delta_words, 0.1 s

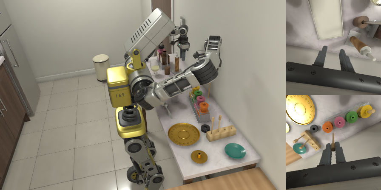R 315 658 1045, 0 100 0, 8 0 100, 12. L 234 751 1507, -1 100 -1, -19 0 98, 34. Base. Camera 923, -5 58 82, 100 8 0

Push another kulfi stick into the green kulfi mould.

R left 18 away 52 ccw 7 close 12 L right 0 B500500500
